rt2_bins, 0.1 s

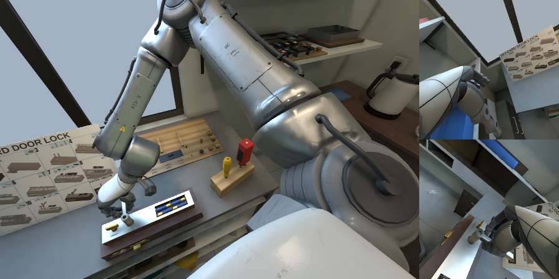R 445 34 135, 2 3 -100, 23 97 3, 11, tips 16 37 134, 25 64 135, 7 64 135, -11 47 60. L 405 514 466, 0 0 -100, -100 0 0, 104, tips 9 10 133, 25 -112 135, 7 -113 135, -11 -113 131. Base. Head -39 46. Camera 117 -48 664, 54 -44 -72, -63 -78 0

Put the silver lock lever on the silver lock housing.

0 128 128 126 128 128 128 255 128 128 128 128 128 128 128 128 128 128 128 128 128 128 128 128 128 128 0 128 128 128 128 128 128 128 128 128 128 128 128 128 128 128 128 128
